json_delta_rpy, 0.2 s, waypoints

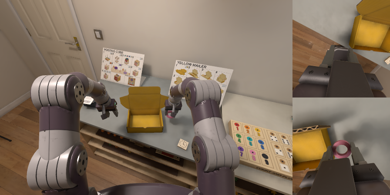R 568 -167 105, 17 0 -99, 0 -100 0, 53. L 506 194 174, 17 -10 -98, -1 -99 10, 40. Base. Camera 26 -1 772, 72 -1 -69, -1 -100 0

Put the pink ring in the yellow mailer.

{"right": {"position": {"x": 7.5, "y": 49.1, "z": 2.0}, "rotation": {"roll": 0.4, "pitch": -0.1, "yaw": 0.1}, "grip": 0.51}, "left": {"position": {"x": 0.1, "y": -0.1, "z": -0.1}, "rotation": {"roll": -0.1, "pitch": 0.0, "yaw": 0.0}}, "base": {"forward": 0.0, "left": -0.1, "turn_left": 0.0}}
